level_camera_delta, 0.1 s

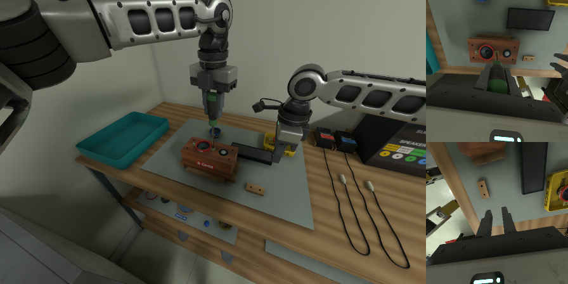R 189 302 298, 0 100 -1, 36 1 93, 22. L 1 198 374, 1 100 1, 85 0 -52, 29. Base. Head 0 40. Camera 1295, 0 64 77, 100 0 0

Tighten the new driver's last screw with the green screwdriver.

R500500500500500500500 L500506499500561500471 B500500500
